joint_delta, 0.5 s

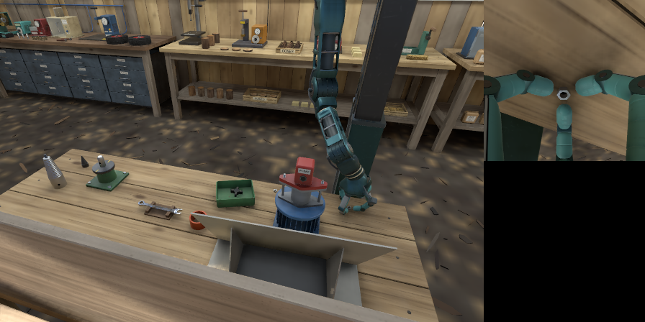R joints -114 6 64 43 -61 92, -113 273 -3, 0 0 -100, 100 6 0, 29, tips 0 -23 136, 20 11 136, -20 12 136. Torso joints 833. Base. Camera 3 1066 692, 29 -78 -56, -94 -34 -1

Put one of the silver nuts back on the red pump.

R500501494501502498491t500505500i496498501m504498501 B500500500
